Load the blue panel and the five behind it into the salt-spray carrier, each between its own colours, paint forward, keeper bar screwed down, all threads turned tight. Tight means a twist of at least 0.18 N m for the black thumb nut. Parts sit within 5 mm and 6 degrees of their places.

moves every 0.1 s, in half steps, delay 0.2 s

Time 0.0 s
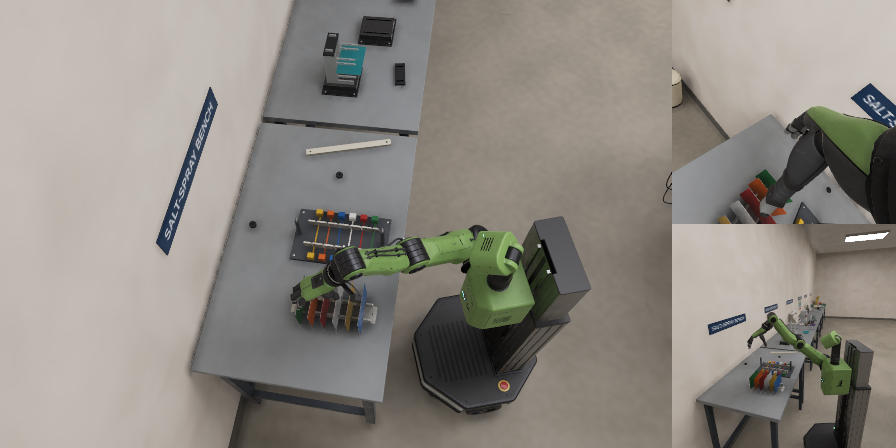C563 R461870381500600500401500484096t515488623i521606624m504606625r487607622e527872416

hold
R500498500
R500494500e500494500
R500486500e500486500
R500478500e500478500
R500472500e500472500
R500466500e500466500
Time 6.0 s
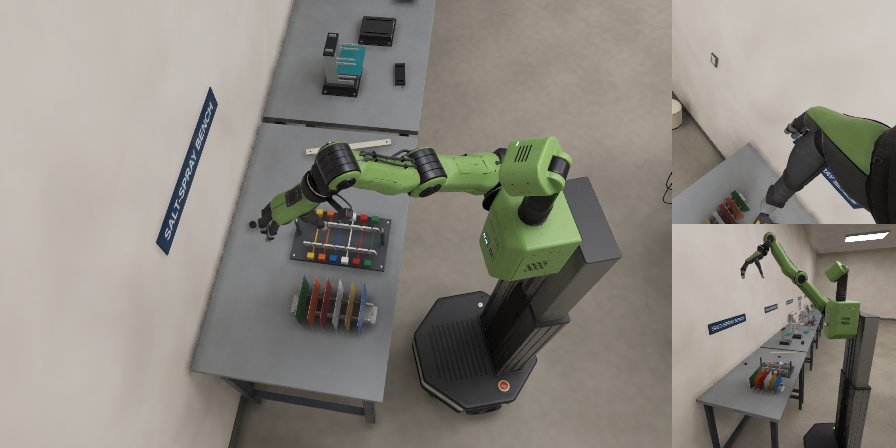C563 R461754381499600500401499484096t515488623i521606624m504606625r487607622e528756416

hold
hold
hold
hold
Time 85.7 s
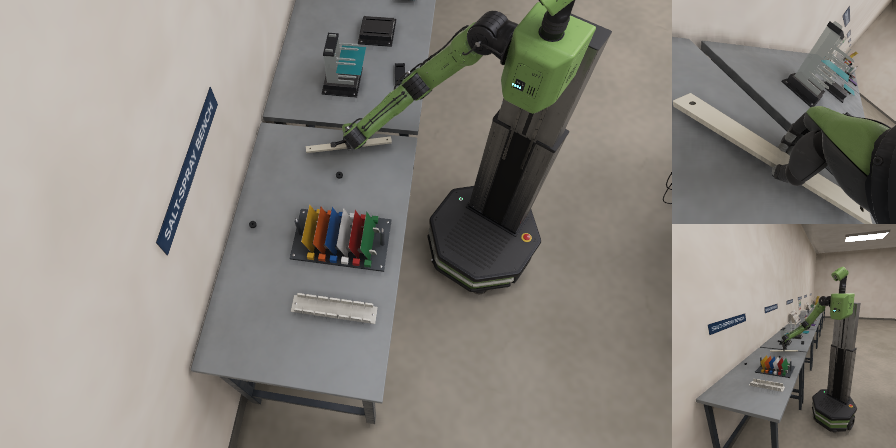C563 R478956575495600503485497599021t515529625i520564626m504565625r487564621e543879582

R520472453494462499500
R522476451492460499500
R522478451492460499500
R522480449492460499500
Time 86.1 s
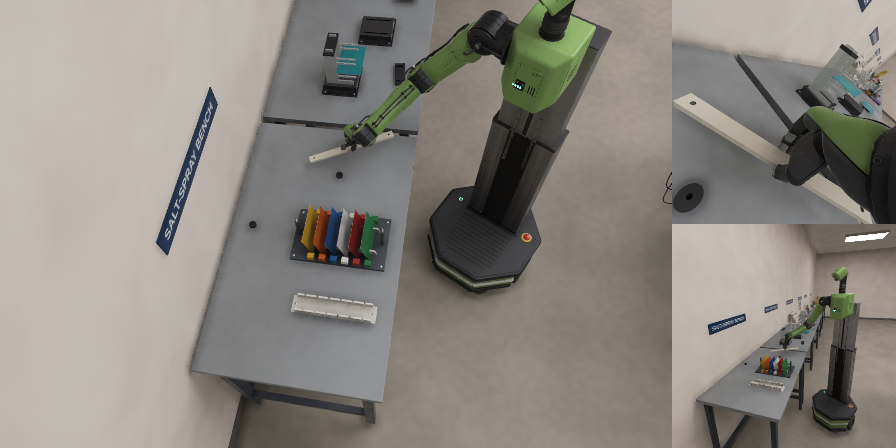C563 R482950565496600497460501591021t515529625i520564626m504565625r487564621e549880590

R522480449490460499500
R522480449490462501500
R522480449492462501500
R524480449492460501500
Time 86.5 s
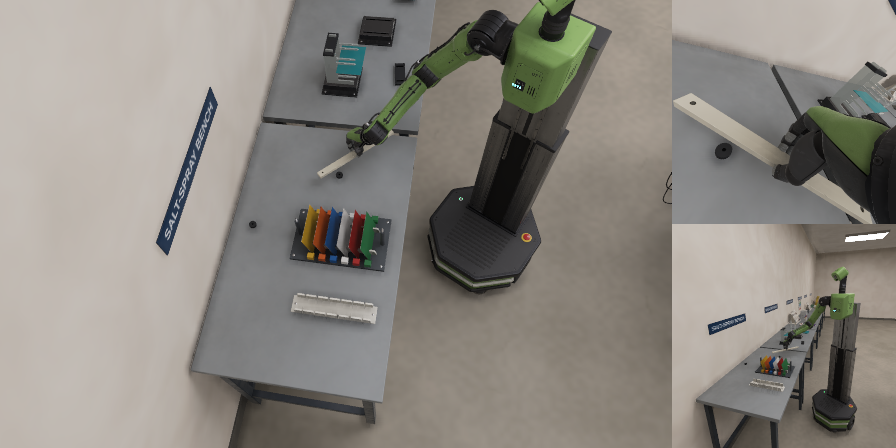C563 R486945555497599490435506576021t515529625i520564626m504565625r487564621e553881595

R526482448492460501500
R526480448492460503500
R526480448492460503500
R526480448492462503500
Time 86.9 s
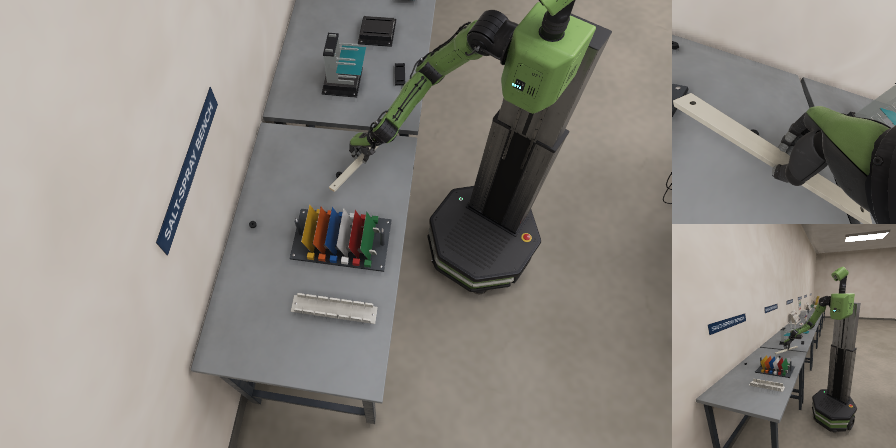C563 R491941545500599484416509554021t515529625i520564626m504565625r487564621e556881598

R526480448495462505500
R525480446495460505500
R527480446495460507500
R529480446495462507500
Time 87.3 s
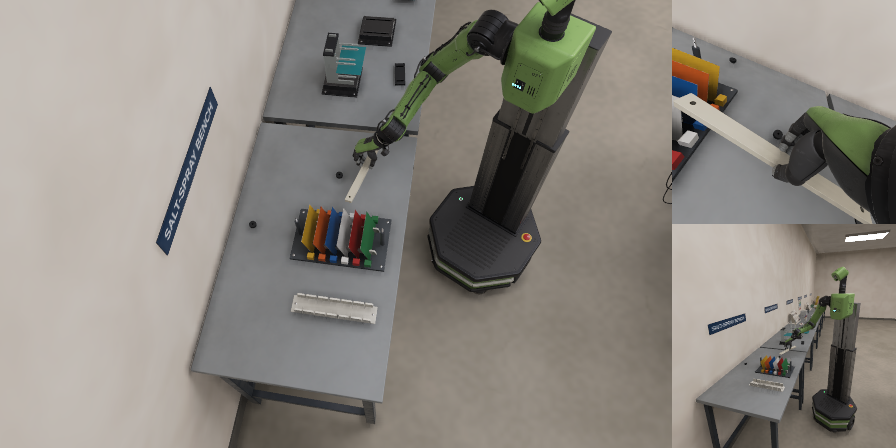C563 R496936534502598481404507528021t515529625i520564626m504565625r487564621e560882599

R529480446495462509500t500524492i500484495m500495498
R529480446495462509500
R529480444495462511500
R531480444496462513500
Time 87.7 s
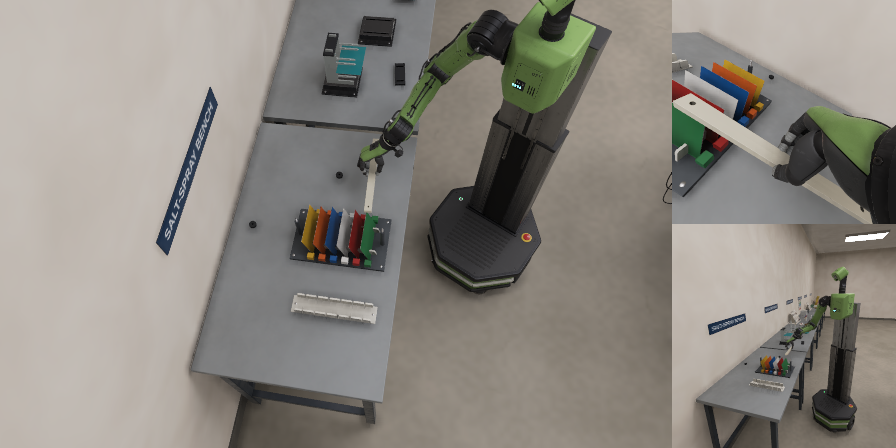C563 R502932523502598478400502501021t515529625i521564626m504565625r487565621e563884598

R533478443496462515500
R535478443496462515500
R535480441496464517500
R535480441496466517500
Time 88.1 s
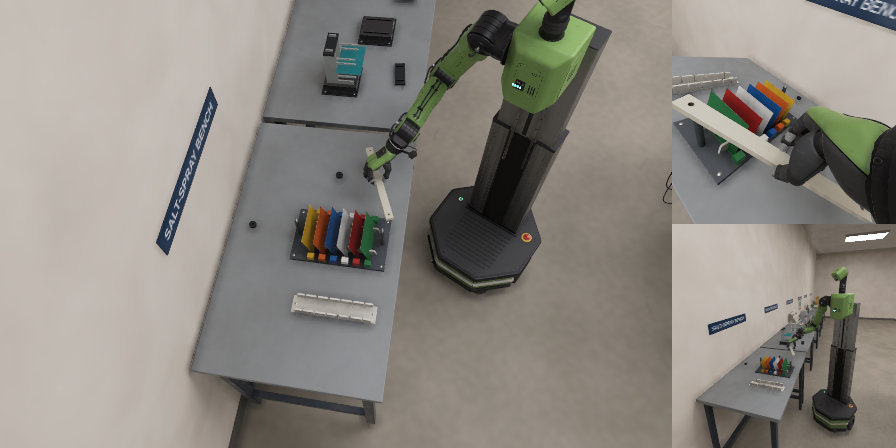C563 R508928511499597476404492473021t515529625i521564626m504565625r487565621e569887594

R535480441496466519500
R537478441497466521500
R539480440497466523500
R541480440497468525500
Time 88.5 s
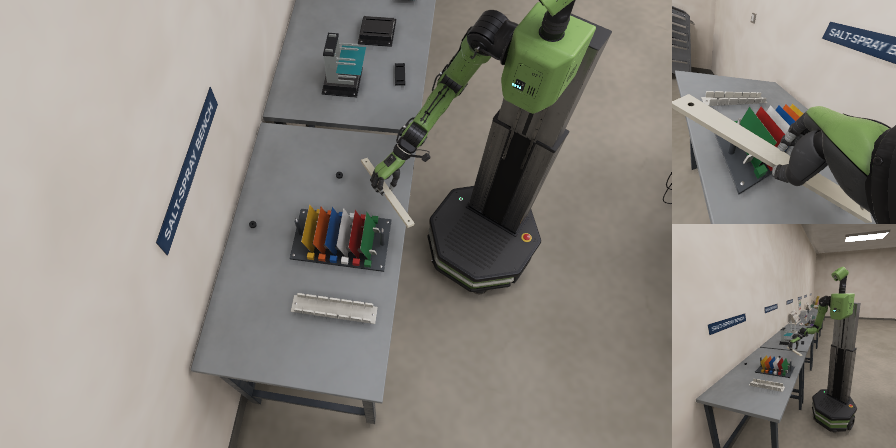C563 R515923499492596473416479451021t515529625i521564626m504565625r487565621e576891588

R540480438499470526500
R541478440499472526500
R537482445499476524500
R531486456499482520500
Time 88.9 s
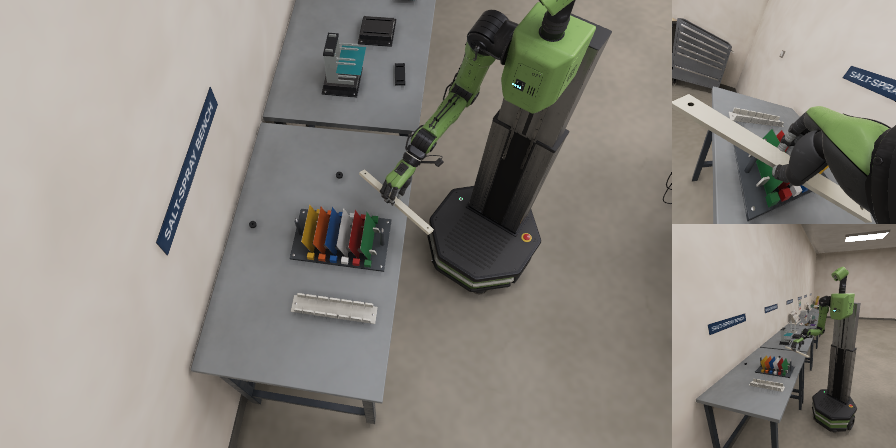C563 R522919486481593469434465434021t515529625i521564626m504565625r487565621e586894579

R522490469500488514500
hold
R505498495
hold
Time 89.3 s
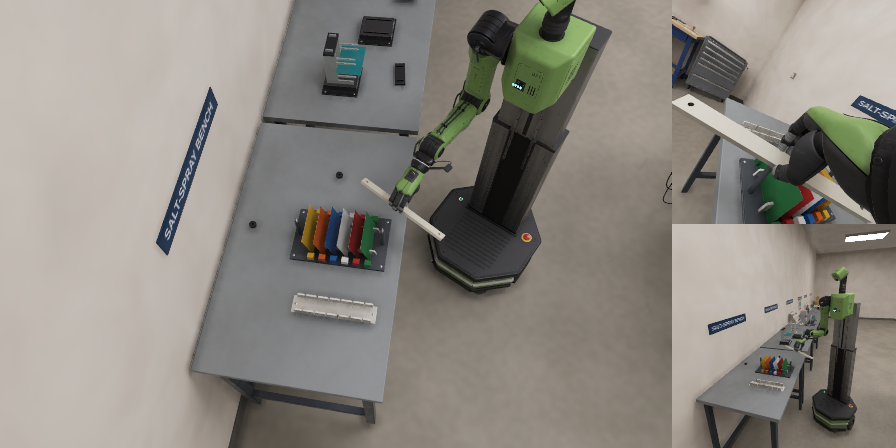C563 R526917480474591467444458428021t515529625i521564626m504565625r487565621e593895573

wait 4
R502500500
hold
hold
hold
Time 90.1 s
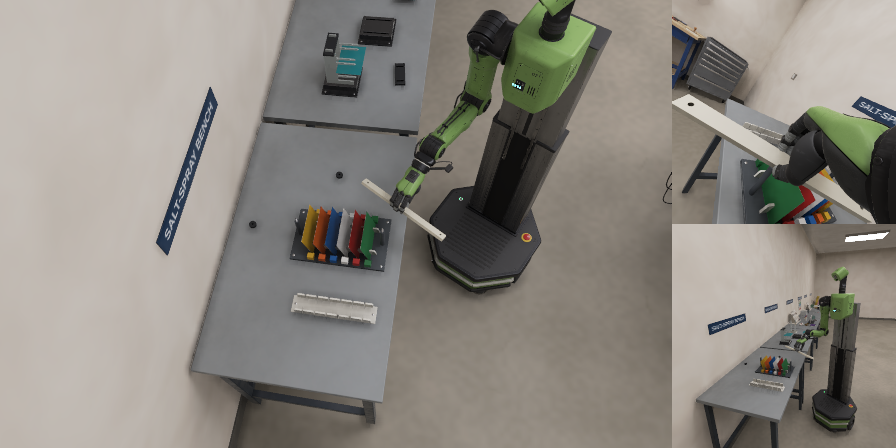C563 R527917479474591467444458429021t515529625i521564626m504565625r487565621e593895573

B501500502
B505500508
B511500516
Rt501524492i500484494m500496499 B517500524
B523500530
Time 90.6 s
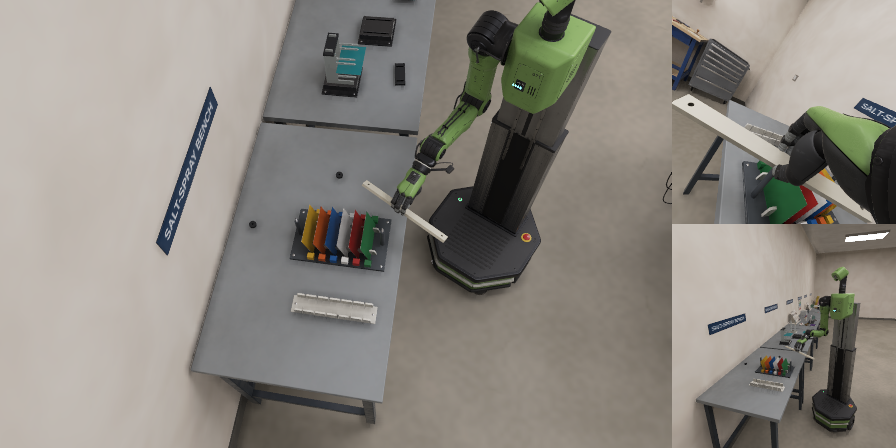C563 R528917475475591466446458427021t515529625i521564626m504565625r487565621e592895570

R499502494 B529501537
B534501544
B538501552
B543502559
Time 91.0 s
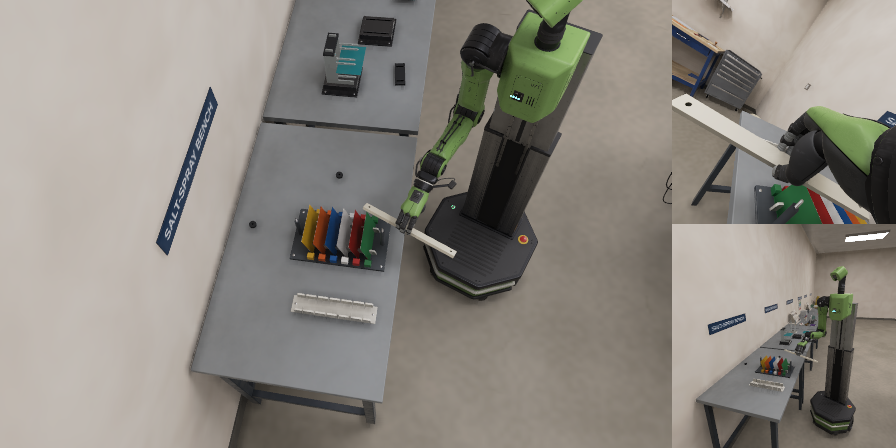C563 R532917453480591463456458421021t515529625i522564625m504565625r487565621e584895555

B547502566
R501500496 B550502571
B552503576
B554503582
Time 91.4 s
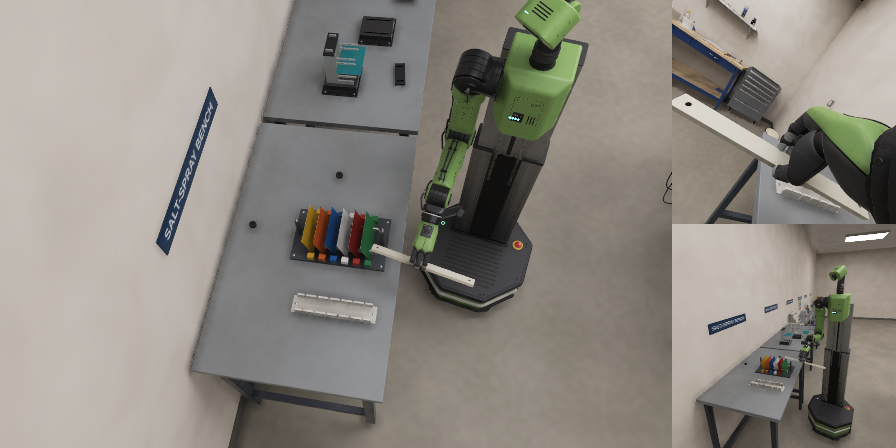C563 R543917419487591460471458414021t515529625i522564625m504565625r487565621e575895529

B555504583
B556504585
B557504586
B556504584
